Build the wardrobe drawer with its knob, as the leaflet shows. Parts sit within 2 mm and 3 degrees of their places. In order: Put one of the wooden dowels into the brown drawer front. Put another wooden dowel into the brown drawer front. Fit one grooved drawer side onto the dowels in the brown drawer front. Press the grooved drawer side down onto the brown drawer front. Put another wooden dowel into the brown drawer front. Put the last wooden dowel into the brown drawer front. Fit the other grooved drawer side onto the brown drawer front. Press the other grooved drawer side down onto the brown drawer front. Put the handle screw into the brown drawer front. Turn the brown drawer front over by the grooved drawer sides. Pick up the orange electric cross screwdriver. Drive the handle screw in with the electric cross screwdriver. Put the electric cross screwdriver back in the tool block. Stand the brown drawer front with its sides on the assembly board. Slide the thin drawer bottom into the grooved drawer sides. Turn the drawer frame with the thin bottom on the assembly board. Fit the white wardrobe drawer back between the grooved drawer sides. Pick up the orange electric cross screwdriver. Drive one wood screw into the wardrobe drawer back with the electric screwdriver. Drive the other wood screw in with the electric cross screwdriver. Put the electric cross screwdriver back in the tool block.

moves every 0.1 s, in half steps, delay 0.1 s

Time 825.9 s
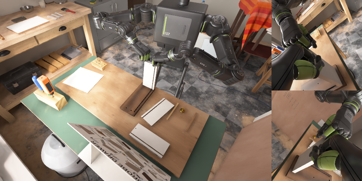C548 R519638438511599489583484446000t535565602i521542563m505540563r490537559l478537555e444607510 L536638426486599508582516445000t535435602i520458564m505460564r490462559l478462555e629625396

R498532502 L502530498500502494500
Rm500501502
hold
L504528498500500492500
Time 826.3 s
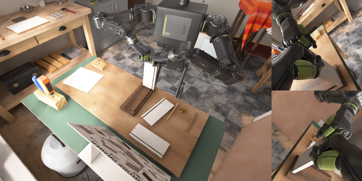C548 R519638438512599488583484446000t535565602i521542563m506540563r490537559l478537555e444607511 L536639426485599508582517445000t535435602i520458564m505460563r490462559l478462555e629626396

Lm500500501
Rm500501503
R498534502 L502530498
R498536502 L502534498
R500540502 L502538498
R500542502 L504540498
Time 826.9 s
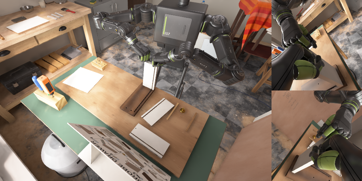C548 R519639438512598487583483446000t535565602i521542563m506540563r490537559l478537555e444607511 L536639426484598507582517445000t535435602i520458564m506460563r490462559l478462555e629626396

R498542502 L504540498m500499502
R498542502m500502503 L504540498
hold
hold
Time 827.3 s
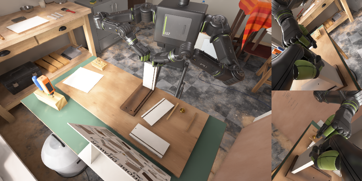C548 R519639438512598487583482446000t535565602i521542563m506540563r490537559l478537555e444607512 L536640426483598507582518445000t535435602i520458564m506460563r490462559l478462555e630627397

L502540498
Rm499501504
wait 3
R500542502 L504542498m499499503
R500544502
R500546502 L504544498
R500548502m500502504 L502546498
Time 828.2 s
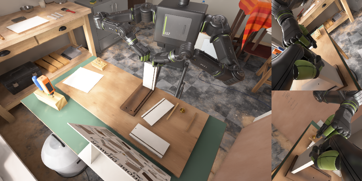C548 R519639438512598486582482446000t535565602i521542563m505540564r490537559l478537555e444608512 L536640426483598507582518445000t535435602i520458564m505460564r490462559l478462555e630627397

R500550502 L502548498
R500552502
R498554502 L504550498
Lm500499503
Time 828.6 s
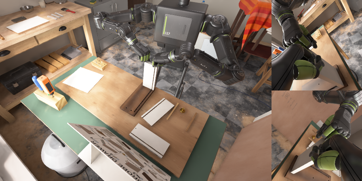C548 R519639438513598485582481447000t535565602i521542563m505540563r490537559l478537555e444608512 L536640426482598507582519445000t535435602i520458564m505460564r490462559l478462555e630627397

Rm500502504
hold
hold
hold
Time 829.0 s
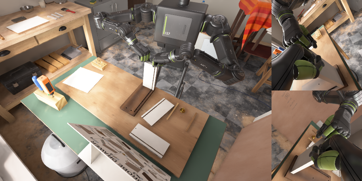C548 R519639438513598485582481447000t535565602i521542563m505540564r490537559l478537555e444608512 L536640426482598507582519445000t535435602i520458564m505460564r490462559l478462555e630627397

R500548502e500504488 L502544498m500498502
R500540502 L502536498
R500524502 L504520498
R498506504m500502504 L504502498
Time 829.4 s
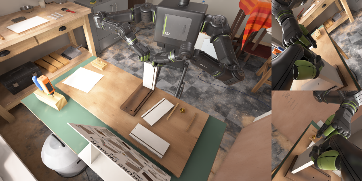C548 R519639438512598488583483446000t535565602i521542563m505541564r490537559l478537555e444606512 L536640426484598508582517445000t535435602i520458564m505459564r490462559l478462555e630627397

R496482506 L508480496
R492460508 L514460494
R492454512m500499498 L518454494m500501499
R494462514m500498497 L516464498m500502498
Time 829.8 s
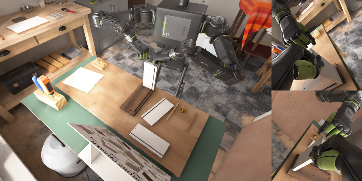C548 R516634439511599491583486446000t535565602i521542563m505542568r490537559l478537555e444605511 L538634424488599508582515445000t535435602i520458564m505458566r490462559l478462555e629623395

R496478508m500498497 L510480500
L504494500
hold
hold
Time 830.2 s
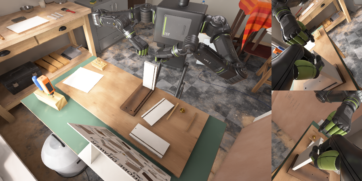C548 R516630441510599492583487446000t535565602i521542563m505540564r490537559l478537555e443603512 L539631424488599508582514445000t535435602i520458564m505460564r490462559l478462555e629621394

hold
hold
R504500504
L504500502
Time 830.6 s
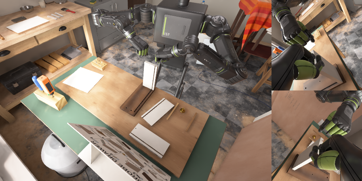C548 R516630441510599492583487446000t535565602i521542563m505540564r490537559l478537555e443603512 L539631424488599508582514445000t535435602i520458564m505460564r490462559l478462555e629621394

hold
hold
R502494502
R502486502
R500478504
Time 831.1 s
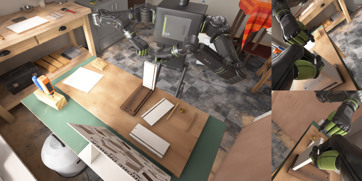C548 R516630441510599492583487446000t535565602i521542563m505540564r490537559l478537555e443602512 L539631424488599508582514445000t535435602i520458564m505460564r490462559l478462555e629621394

R500472504
R500476502
R500484502
R502492502
